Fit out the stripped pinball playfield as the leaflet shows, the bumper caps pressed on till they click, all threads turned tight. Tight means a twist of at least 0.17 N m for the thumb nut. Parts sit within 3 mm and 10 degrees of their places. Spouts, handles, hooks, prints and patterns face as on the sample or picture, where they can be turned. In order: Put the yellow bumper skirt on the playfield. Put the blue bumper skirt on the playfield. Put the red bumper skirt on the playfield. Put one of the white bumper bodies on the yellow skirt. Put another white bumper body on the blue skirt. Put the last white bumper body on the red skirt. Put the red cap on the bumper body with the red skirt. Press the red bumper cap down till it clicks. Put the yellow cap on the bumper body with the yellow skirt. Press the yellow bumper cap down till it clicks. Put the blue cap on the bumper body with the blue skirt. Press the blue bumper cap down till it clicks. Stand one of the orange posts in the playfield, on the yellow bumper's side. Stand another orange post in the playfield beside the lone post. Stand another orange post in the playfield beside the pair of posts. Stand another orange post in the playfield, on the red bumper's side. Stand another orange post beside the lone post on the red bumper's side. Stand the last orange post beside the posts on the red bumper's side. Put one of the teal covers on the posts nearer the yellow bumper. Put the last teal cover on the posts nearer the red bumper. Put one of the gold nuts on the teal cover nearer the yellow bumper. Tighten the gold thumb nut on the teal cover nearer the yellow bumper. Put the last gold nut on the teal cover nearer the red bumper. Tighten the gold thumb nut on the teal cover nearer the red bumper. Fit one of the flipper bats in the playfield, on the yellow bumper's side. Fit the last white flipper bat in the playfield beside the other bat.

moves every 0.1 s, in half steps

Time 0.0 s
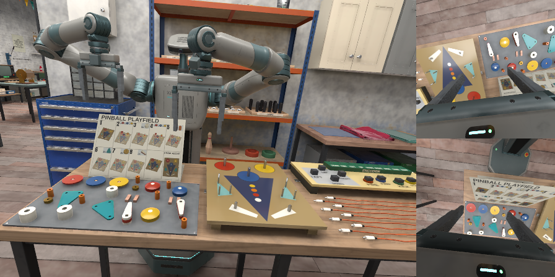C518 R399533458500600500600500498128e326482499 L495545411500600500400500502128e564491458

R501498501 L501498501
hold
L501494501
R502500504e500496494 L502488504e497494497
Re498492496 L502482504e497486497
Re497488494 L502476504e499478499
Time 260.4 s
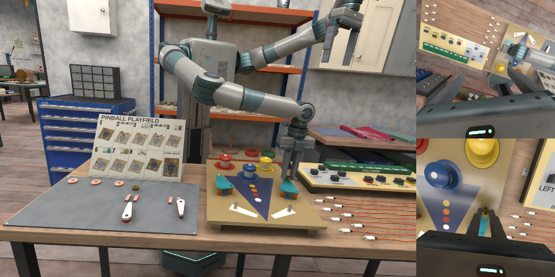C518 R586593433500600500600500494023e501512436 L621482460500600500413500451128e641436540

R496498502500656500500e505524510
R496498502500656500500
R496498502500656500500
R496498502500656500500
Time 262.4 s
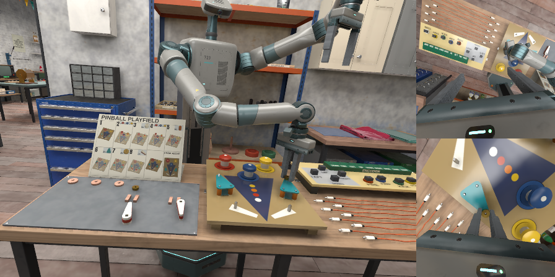C518 R586593433499600500449500586023e502533447 L621482460500600500413500451128e641436540

hold
R497496503500524500500
hold
hold
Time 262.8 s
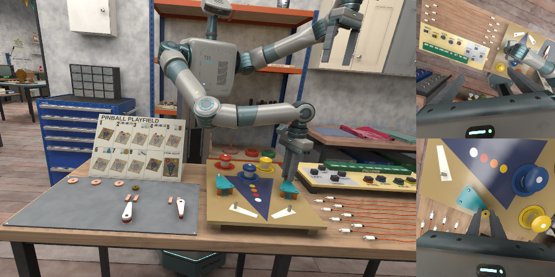C518 R586593433500600500470500595023e502535448 L621482460500600500413500451128e641436540

hold
R497496503500500500510
hold
hold
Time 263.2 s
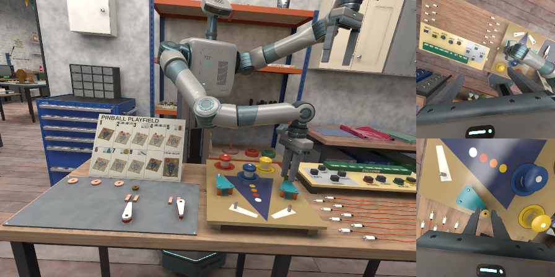C518 R586593433500600500471500596033e502535448 L621482460500600500413500451128e641436540

hold
R496500499500494500500
R496500499501462499500
R497498500501424499500
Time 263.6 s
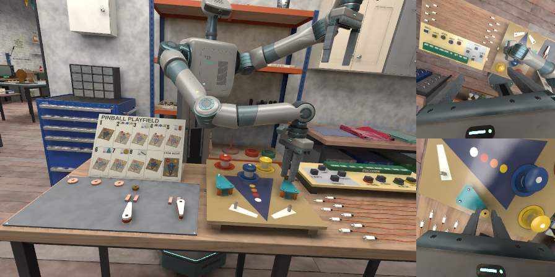C518 R586593433499600500467499594033e502534448 L621482460500600500413500451128e641436540

R497496500501388499500
R499496501501366499500
R496498502500354500500
R496498502500348500500
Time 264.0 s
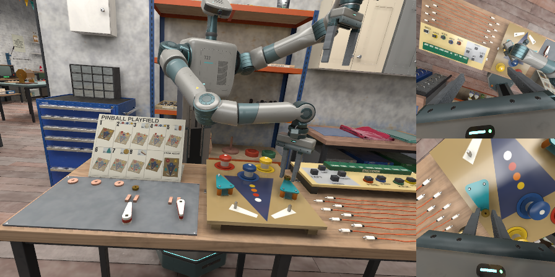C518 R586593433499600501423499564033e501530445 L621482460500600500413500451128e641436540

R494498500500346500500
R497496500501344499500e502472486
R497498500501344499500
R499498501501344499500
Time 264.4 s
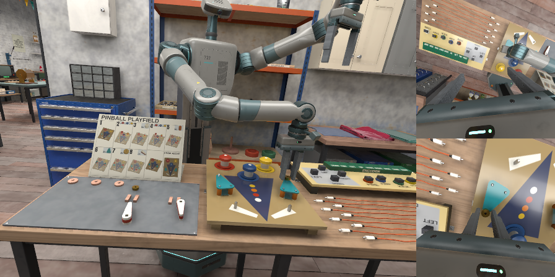C518 R586593433499600500403499477033e501525442 L621482460500600500413500451128e641436540

R496498502501344499500
R497498500501344499500
R497496500501344499500
R497498500500344500500
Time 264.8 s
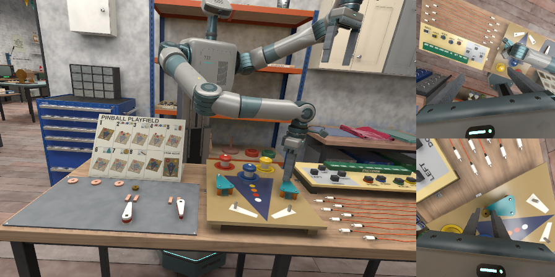C518 R586593433499600500452500412033e501521439 L621482460500600500413500451128e641436540

R497496500500344500500
R496498502500344500500
R496496502503344500500
R497498500503344500500e504486498
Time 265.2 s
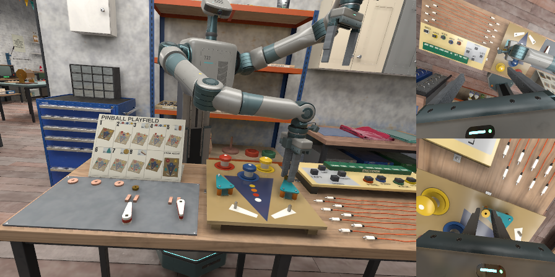C518 R586593433499600499522500402033e501516438 L621482460500600500413500451128e641436540

R496498502503344500500
R499498501501344499500
R499496501500344500500
R499498501500344500500
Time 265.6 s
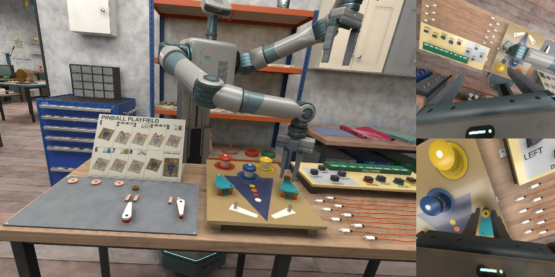C518 R586593433500600500587501451033e501514437 L621482460500600500413500451128e641436540

R496498502500344500500
R496498502501346499500
R497496500501354499500
R496498502501368499500
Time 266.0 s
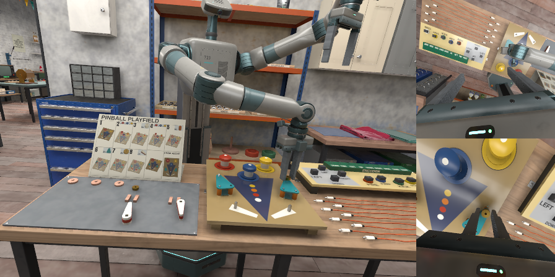C518 R586593433500600500595500530033e501511436 L621482460500600500413500451128e641436540

R499498501500406500500
R497498500500446500500
hold
R496496502500492500500
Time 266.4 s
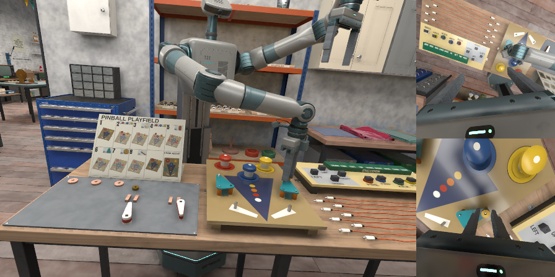C518 R586593433500600500569500572033e502509436 L621482460500600500413500451128e641436540

hold
hold
R497498500500500500467
hold
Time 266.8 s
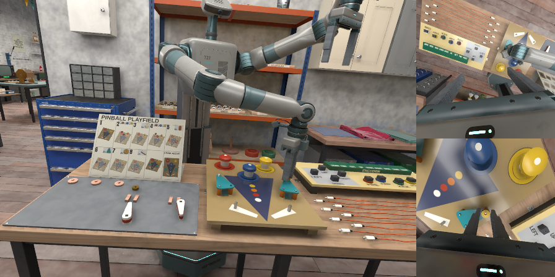C518 R585593433500600500568500573023e502509436 L621482460500600500413500451128e641436540

hold
hold
R499498501500506500500
R499498501500536500500
R497498500500574500500
